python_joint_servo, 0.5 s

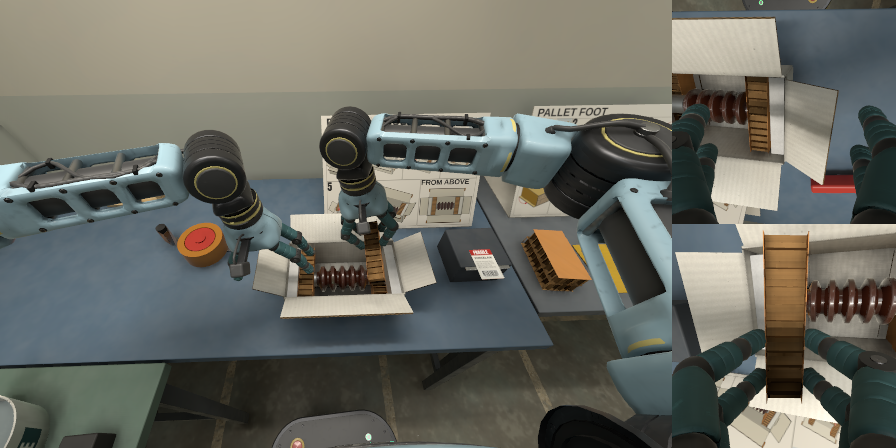R joints 96 26 -97 96 94 -100 -14, 446 -113 985, -8 -25 -97, 10 96 -26, 25, tips 19 -20 130, 19 21 131, -19 21 131, -19 -21 130. L joints 96 42 -95 117 96 -80 -19, 397 79 992, -1 -14 -99, 7 99 -14, 112, tips 18 66 131, 19 -66 131, -19 -66 131, -19 66 131. Torso joints 712. Base. Head -6 50. Camera 131 -8 1408, 64 -7 -77, -10 -99 0
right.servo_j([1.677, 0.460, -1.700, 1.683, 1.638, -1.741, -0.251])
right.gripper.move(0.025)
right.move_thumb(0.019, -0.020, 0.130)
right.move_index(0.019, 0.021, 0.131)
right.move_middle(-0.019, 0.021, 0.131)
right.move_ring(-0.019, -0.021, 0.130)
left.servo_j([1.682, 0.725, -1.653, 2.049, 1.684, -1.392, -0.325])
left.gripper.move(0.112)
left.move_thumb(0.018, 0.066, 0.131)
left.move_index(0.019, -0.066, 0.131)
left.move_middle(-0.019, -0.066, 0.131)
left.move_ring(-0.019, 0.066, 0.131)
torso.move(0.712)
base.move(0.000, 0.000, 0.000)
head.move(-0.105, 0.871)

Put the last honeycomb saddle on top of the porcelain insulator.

right.servo_j([1.654, 0.485, -1.720, 1.714, 1.601, -1.711, -0.237])
right.gripper.move(0.010)
right.move_thumb(0.019, -0.014, 0.129)
right.move_index(0.019, 0.012, 0.128)
right.move_middle(-0.019, 0.011, 0.128)
right.move_ring(-0.019, -0.012, 0.128)
left.servo_j([1.682, 0.723, -1.653, 2.048, 1.683, -1.392, -0.323])
